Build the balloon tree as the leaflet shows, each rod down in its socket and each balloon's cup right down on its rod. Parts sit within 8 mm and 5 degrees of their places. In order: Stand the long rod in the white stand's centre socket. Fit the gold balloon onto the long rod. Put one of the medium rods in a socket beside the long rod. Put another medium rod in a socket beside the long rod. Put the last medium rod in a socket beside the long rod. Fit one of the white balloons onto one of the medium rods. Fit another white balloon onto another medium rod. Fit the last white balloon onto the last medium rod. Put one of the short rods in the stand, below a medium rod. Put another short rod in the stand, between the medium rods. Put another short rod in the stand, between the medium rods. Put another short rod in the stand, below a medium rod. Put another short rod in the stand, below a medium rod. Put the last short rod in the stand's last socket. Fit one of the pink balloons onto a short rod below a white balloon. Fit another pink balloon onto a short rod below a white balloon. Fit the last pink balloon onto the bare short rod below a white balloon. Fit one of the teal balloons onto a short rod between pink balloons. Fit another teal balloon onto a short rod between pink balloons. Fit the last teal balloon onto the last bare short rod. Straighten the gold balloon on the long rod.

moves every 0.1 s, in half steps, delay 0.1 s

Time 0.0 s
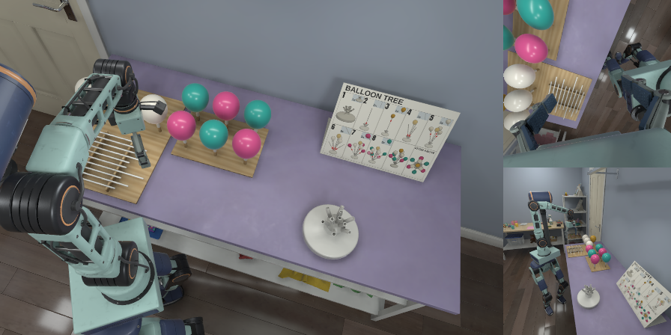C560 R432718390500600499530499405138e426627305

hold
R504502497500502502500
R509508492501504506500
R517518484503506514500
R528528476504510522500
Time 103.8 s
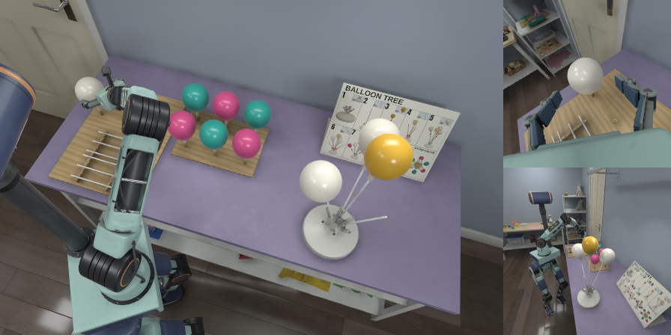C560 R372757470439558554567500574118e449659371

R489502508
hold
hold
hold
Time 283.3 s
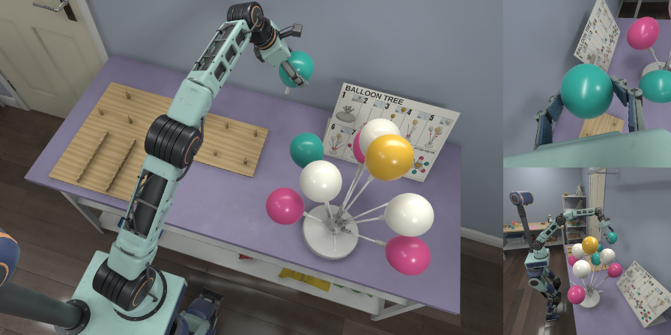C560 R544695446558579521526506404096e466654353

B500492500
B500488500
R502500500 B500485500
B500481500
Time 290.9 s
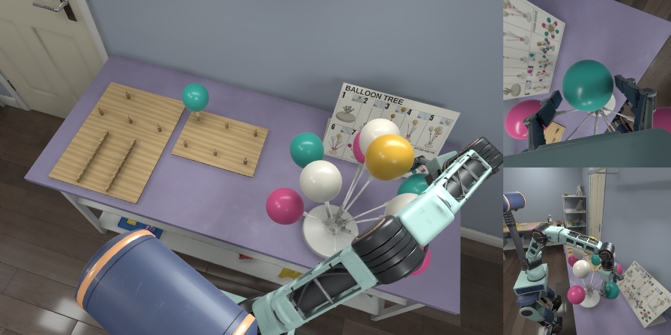C560 R635727362503598518533516407118e565647295

R498446488
R496440491500498500500
R495426493
R489410496
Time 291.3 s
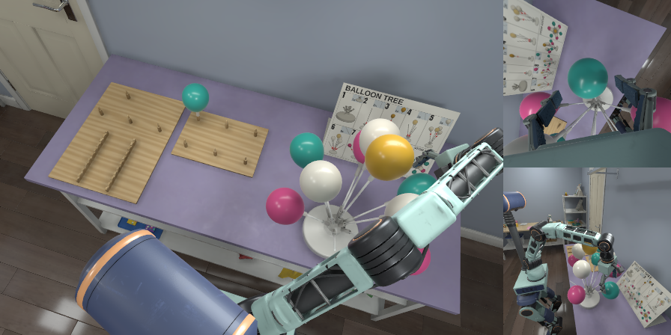C560 R634714360503598518533516407118e562645294

R478402504502500498500
R468400514504498497500
R457404529503498495500
R451416542503498495500
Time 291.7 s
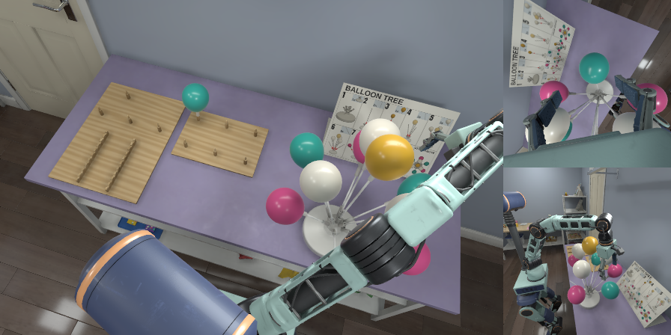C560 R629692362505598520535518408118e559642294

R443428552503496493500
R438438559503496493500
R431446566502498491500
R426456569502498491500
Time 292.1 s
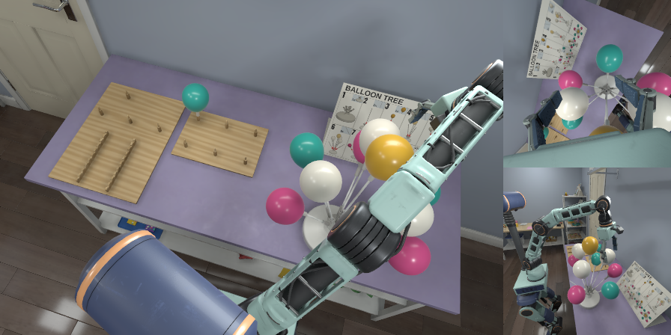C560 R616677374509597522537517409118e553641299

R426468569502498491500
R422478572502498491500
R422488572502498489500
R420496572502498487500
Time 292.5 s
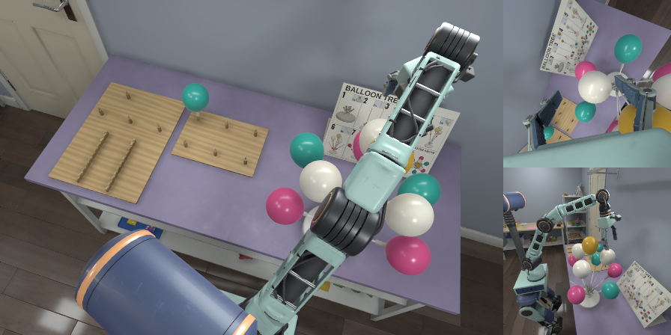C560 R600671390516596523540515409118e545640305

R420506569500498488500e470498522
R420516569500500490500
R421526568500500490500
R423534566500498490500
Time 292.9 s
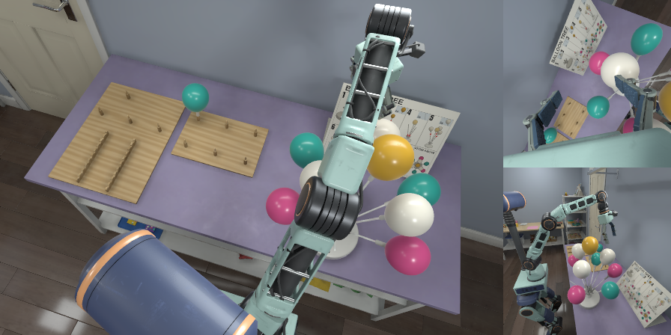C560 R582672405525594523541511410118e538639311

R423544564500498490500
R428552559500500490500
R429560556500500490500
R435566555500498490500
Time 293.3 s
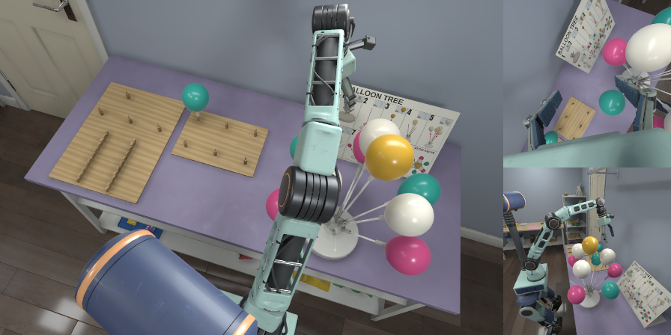C560 R566683418533592523542507410118e531641318

R439572553500498492500
R440576548500498492500
R444578546500498492500
R445582543501498494500
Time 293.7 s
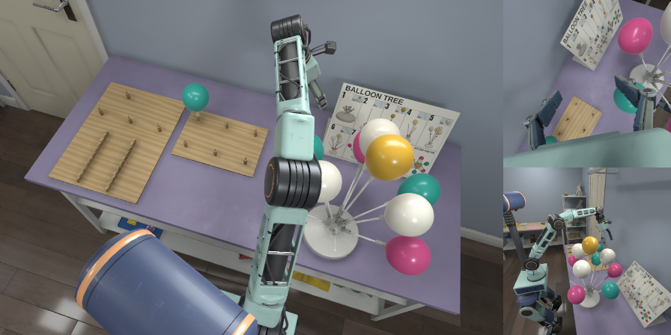C560 R552699430539589522544503410118e525645325

R447586541503498493500
R452584538503498493500e482528534
R457576531501498494500e484530534
R466562525501500496500
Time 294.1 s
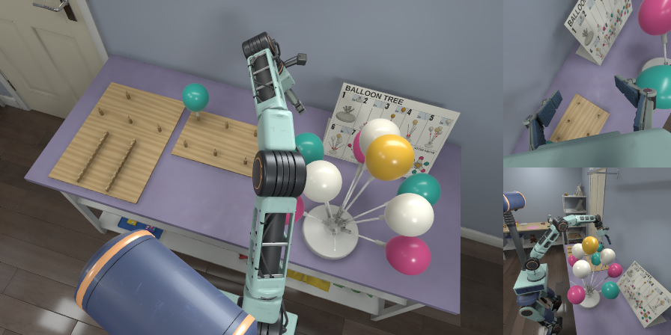C560 R541717438543587523545502411118e520651333

R477544517502500498500
R485526509
R493510505502498500500
hold
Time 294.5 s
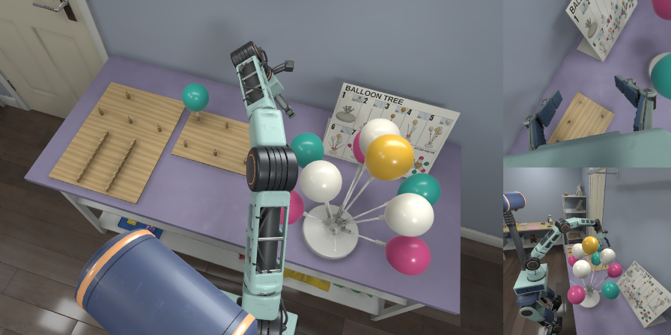C560 R537726442545586524545501411118e517656338

hold
hold
hold
B500502500
B500505500
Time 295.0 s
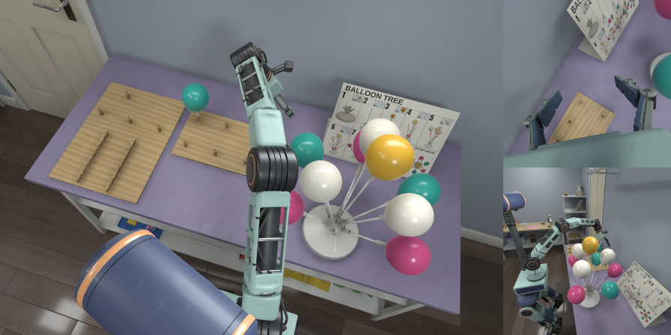C560 R537726442545586525545502411118e517655338

B500510500
B500514500
B500518500
B500522500
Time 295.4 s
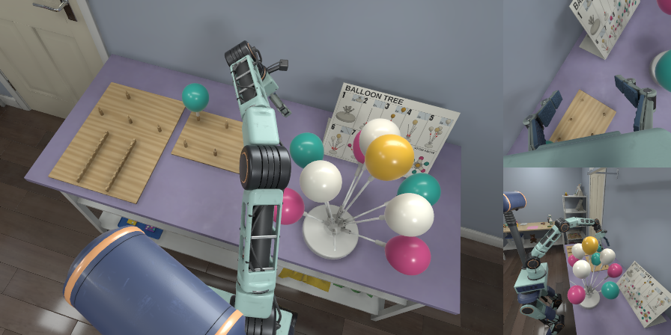C560 R532726443545586525545502411118e513655339

B500525501
B500528501
B500531500
B500533500
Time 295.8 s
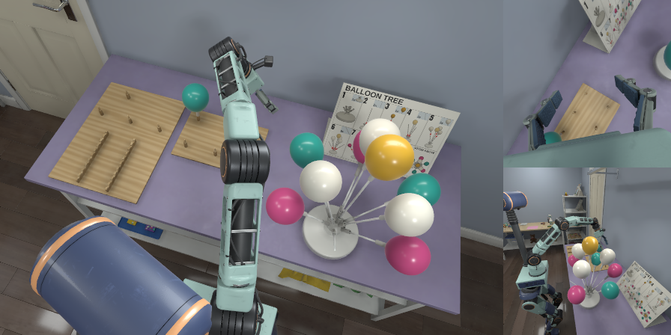C560 R521725446545586525545502411118e503655342

R500502500 B500535500
B500535501
B500537501
B500538500
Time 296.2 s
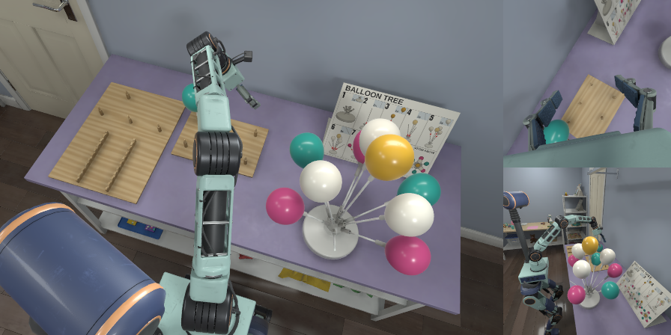C560 R506726451545586525546502411118e488655346

B500538500
B500538500
B501537501
B501536501
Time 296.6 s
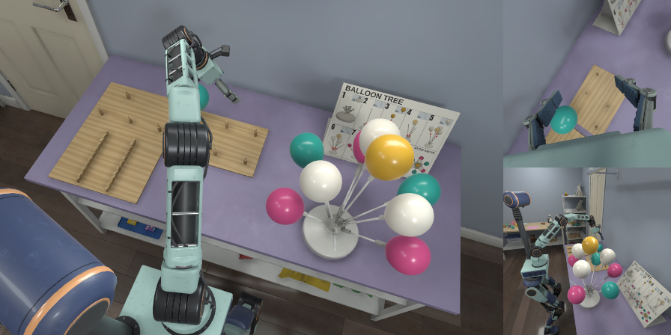C560 R490726456545586525546502411118e473655351

R500500500 B500534500
B500532500
B500529500
B500526500
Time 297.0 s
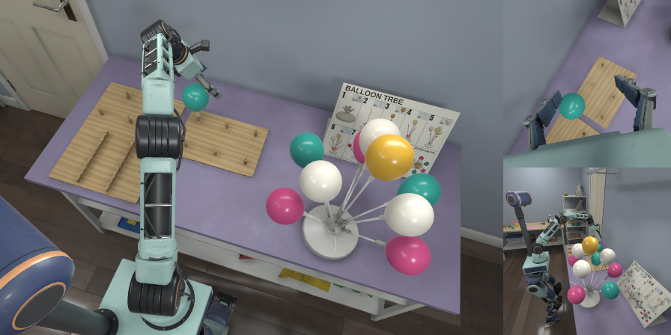C560 R476726460545586525546502411118e458655356

B500523500
B500520501
B500516501
B500513500
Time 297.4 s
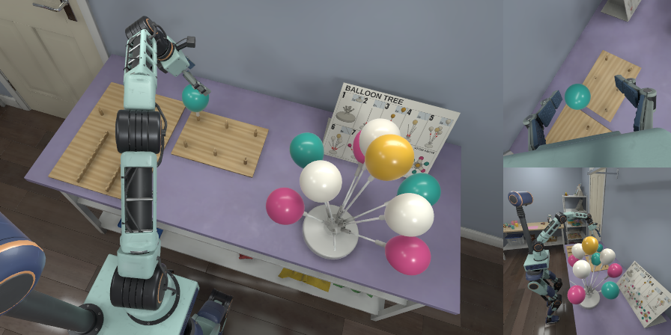C560 R466726463545586525546502411118e448655359

B500509500
B500505500
hold
hold
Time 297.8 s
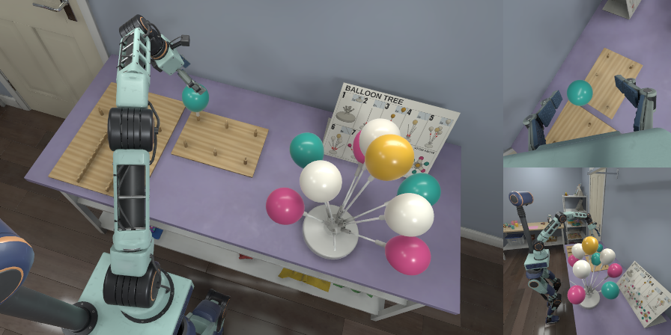C560 R463726464545586525546502411118e444655360

hold
hold
hold
R494510503
R489524508500500498500
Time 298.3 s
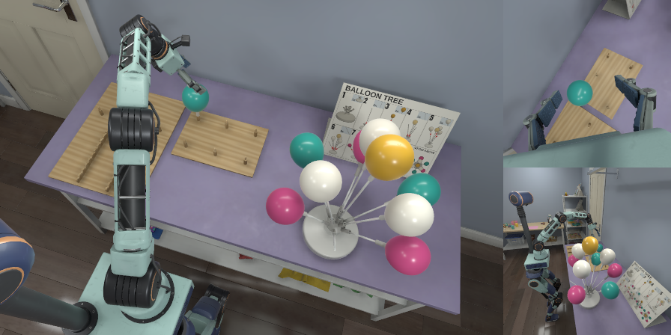C560 R463726464545586525546502411118e444655360

R481544516
R472560522501500496500
R466574525503500493500
R462582526503500493500
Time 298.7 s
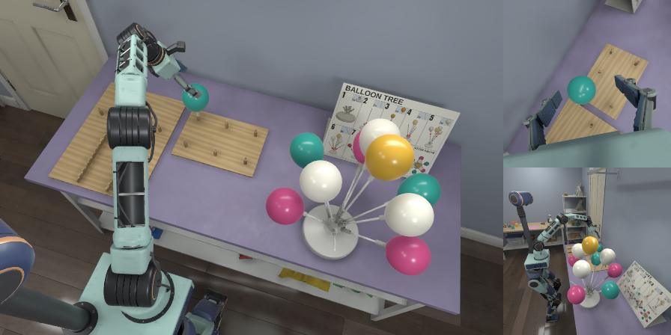C560 R458736468547585525546501411118e441660364

R466574523503498493500
R472558516
R482538510502498498500
R491522506
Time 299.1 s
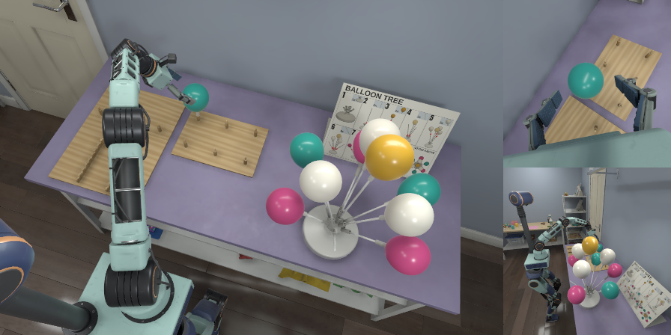C560 R452751472550582526546500411118e435669370

hold
hold
R500500500
hold
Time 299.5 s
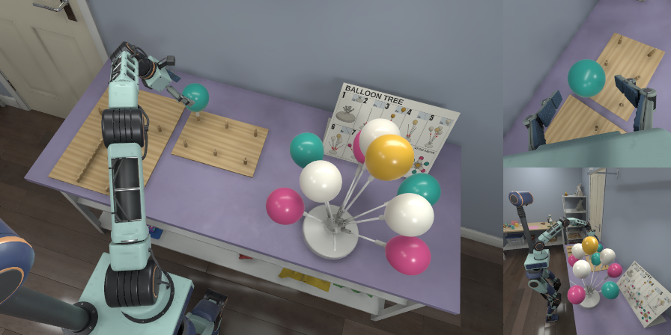C560 R451753472551582527547500412118e434670371

hold
hold
hold
R509514504
R518530511
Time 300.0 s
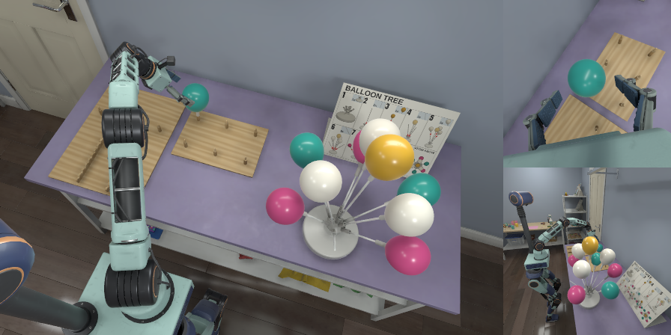C560 R451753472550582527547500412118e434670371

R530548519500500498500
R535556522
R532552518
R527540515
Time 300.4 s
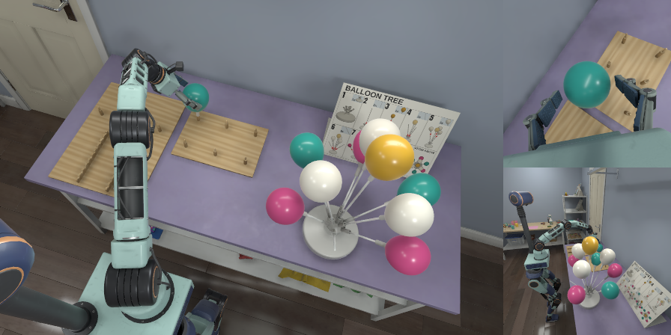C560 R457764476551582526547499412118e435677375

R516524509
R505512503
hold
R500500500
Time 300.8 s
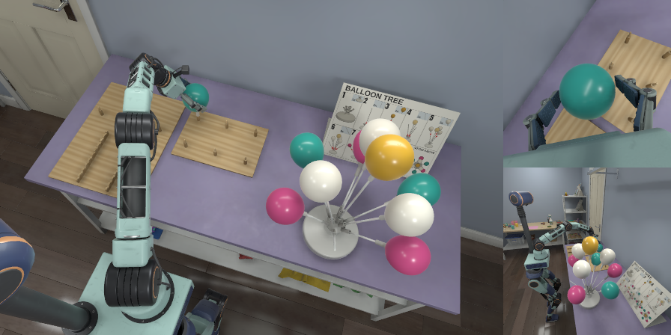C560 R460768478551582526547499412118e437681377

hold
R500500500500500500475
hold
hold
hold
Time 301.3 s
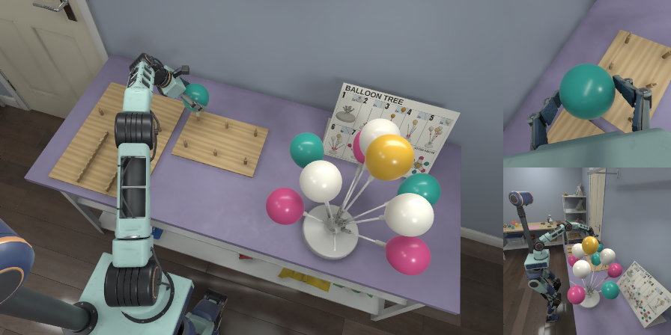C560 R460768478551582527547499412106e437681377

hold
hold
R500500500
R500488500
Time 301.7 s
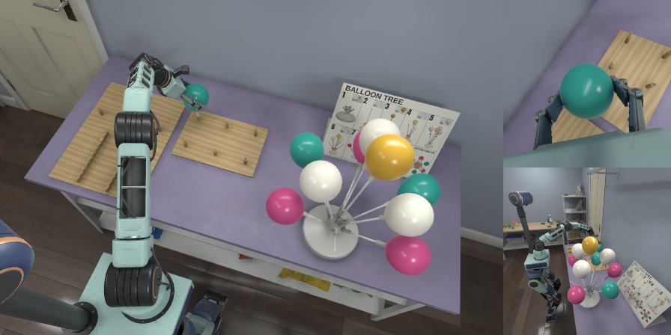C560 R460768478551582527547499412097e437681377

R500472500500500500495e509488494
R500456498
R505448493500498502500
R516446468497498507500
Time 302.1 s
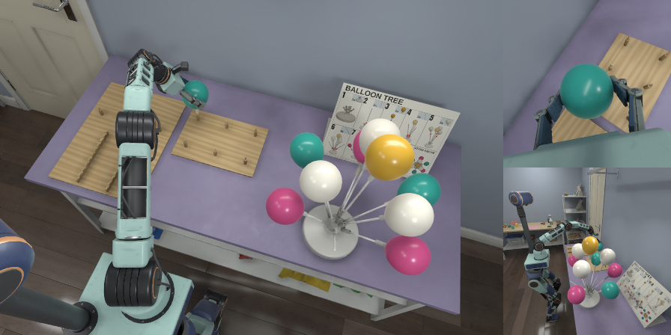C560 R460763478551582527547500412096e438679376

R531448441494496511500
R541456419492494514500
R546466410491494516500
R547474405491494516500
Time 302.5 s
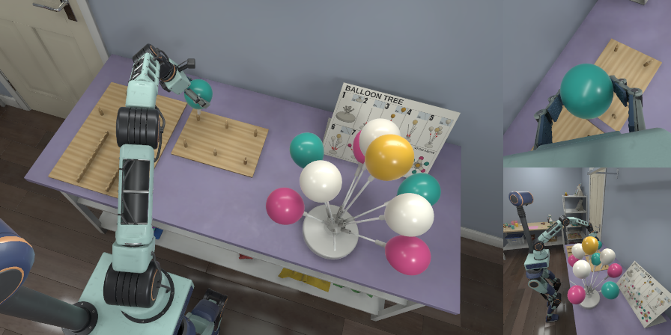C560 R466752466544586526550501414096e445662366

R548478401491494516500
R546480399491494516500
R546484399491494518500
R544488400491494518500
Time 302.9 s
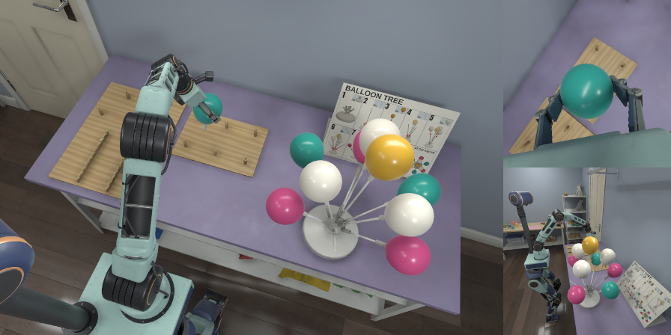C560 R476747445533591524555502416096e455646348

R542490400491494516500e532464423
R541492396493494516500e526466422
R541494396495494515500
R539496395495494515500
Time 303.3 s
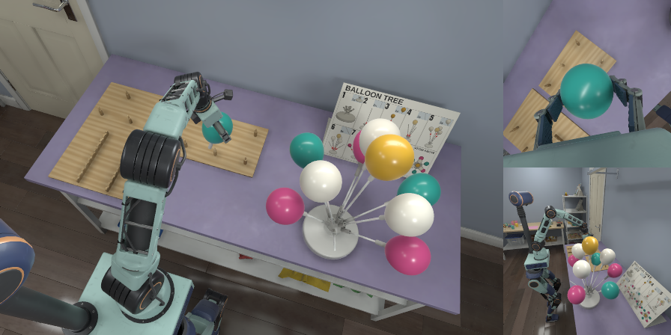C560 R485744423520596521558506419096e461637330

R535500397497494515500
R533504396497494515500
R531506396498496513500
R529508395500496512500
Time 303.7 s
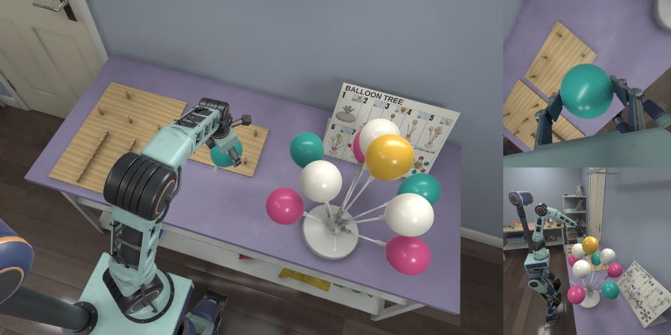C560 R493744400509597521561511422096e460631314

R527510395500494512500
R528512393502494510500
R529512395503496507500
R528512393507496507500
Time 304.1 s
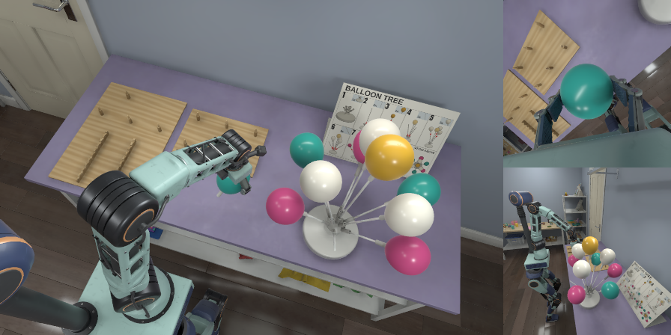C560 R499746376500597523563518424096e453628304

R529512395509496504500
R531514394511498502500
R535512395512498500500
R541506398514498497500
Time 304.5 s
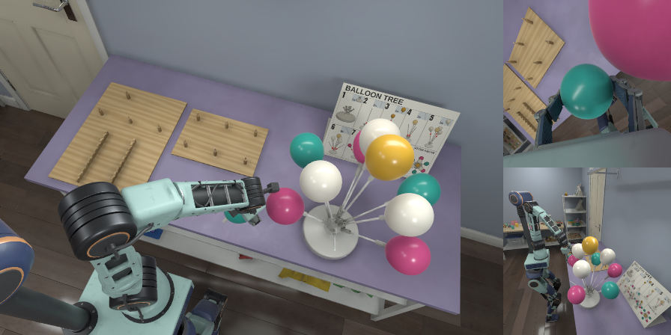C560 R505748353495595531563527427096e447627298

R548502403515500493500
R559496407520502486500
R569488415523502483500
R577478424524504479500
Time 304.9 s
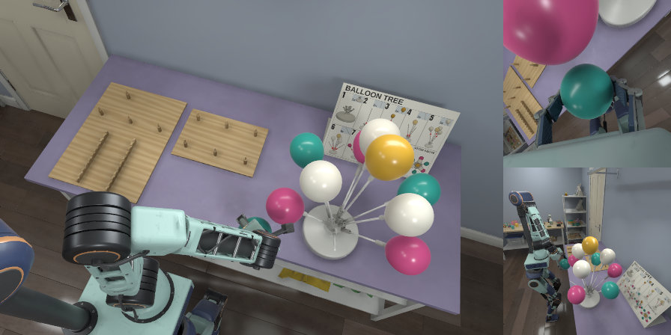C560 R515749332500590544565533431096e449627295

R581472435524504475500
R580466448525506473500
R579464456525508473500
R578460461525508471500e531510470
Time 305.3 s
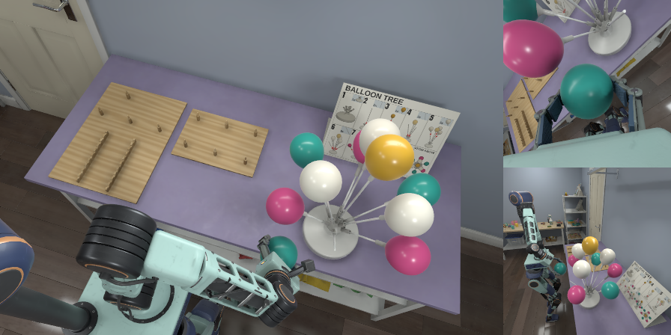C560 R532743318516578560569535436096e457628291

R573460466525508471500e528510468
R568458471525510471500e529510470
R565456477523510471500
R563454478523510469500
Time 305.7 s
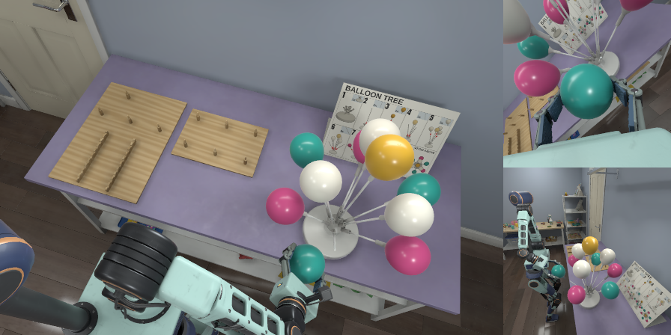C560 R548734310535560572572532438096e465631284

R557456477523510471500
R545462481522508475500
R536468485518506478500
R523478492511506486500
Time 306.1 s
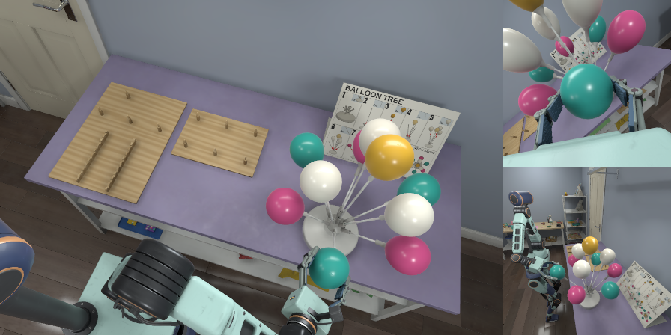C560 R560725305551539577574527438096e471633279

R511486496506504491500
R504494499503502495500
hold
R500500500
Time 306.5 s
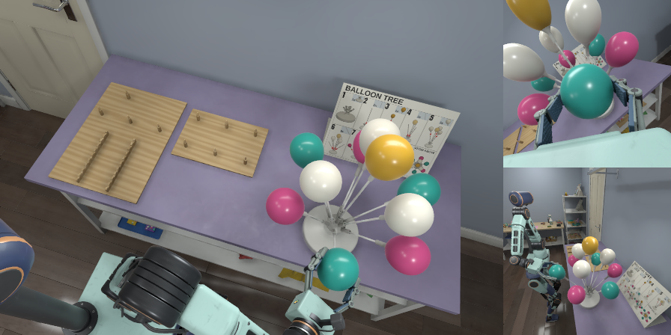C560 R564721304556530577574524437096e473635277

hold
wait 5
R499506504502500502500
R500512508503500504500
R502514510
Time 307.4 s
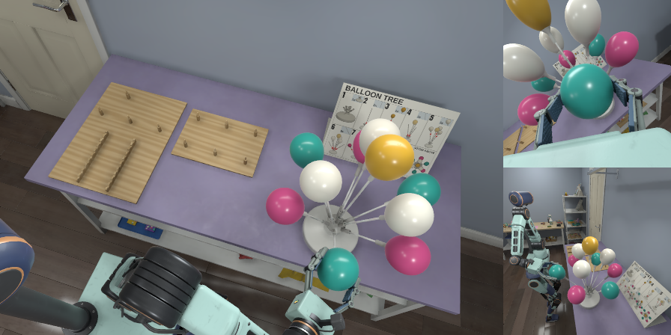C560 R564721304556529578574525438096e473635277

R502512510500502502500
R502514512
R504516511
R507520515
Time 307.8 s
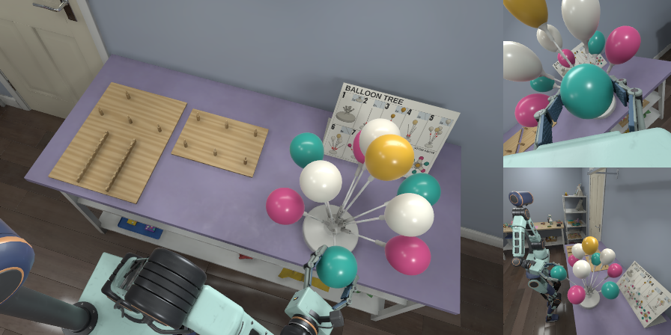C560 R564724306556530577573527437096e475635276

R507522517
R505520517
R505516513
R502510508
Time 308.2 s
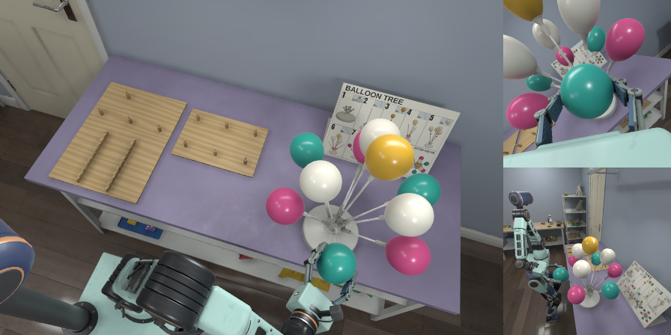C560 R566729310556530578573527437096e478637276

R500504502
hold
hold
R501502504500500500522
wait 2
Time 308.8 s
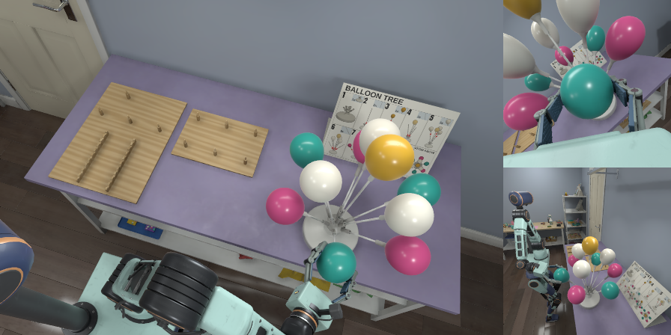C560 R566730310556529577573527437096e479638276

hold
hold
hold
hold
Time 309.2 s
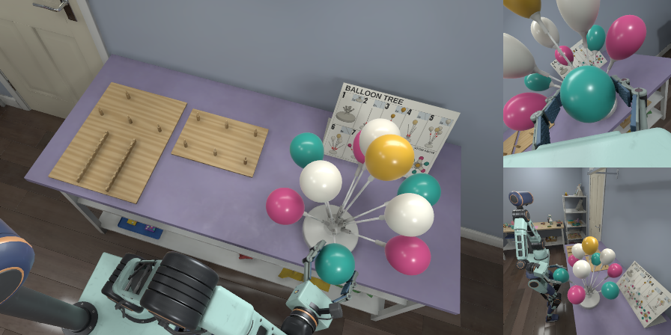C560 R566730311556530577573527437110e479638276

hold
R497498493
R491494483
R483488473
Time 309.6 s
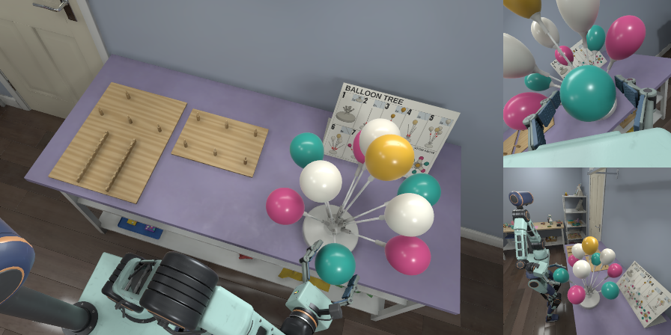C560 R565730310556530577573527437118e479638276

R475486464
R472482459500498500500
R474476460
R490460478496494501500
